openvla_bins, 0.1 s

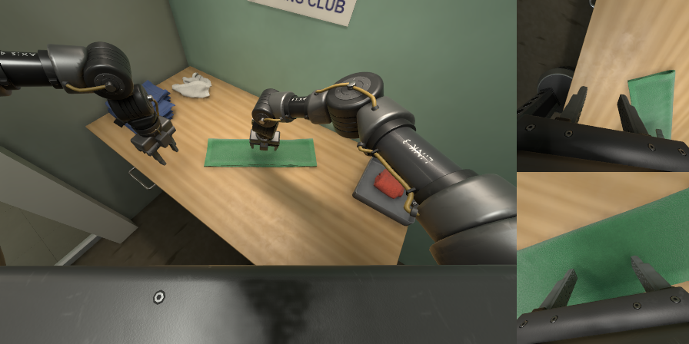R 25 -110 815, 0 22 98, 99 10 -2, 89. L -297 -57 620, 0 51 86, 46 -77 45, 50. Base. Head 0 57. Camera 1533, 0 -54 -84

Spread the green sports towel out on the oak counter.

125 128 133 128 127 121 206 125 128 125 125 131 130 117 128 128 128 128 128
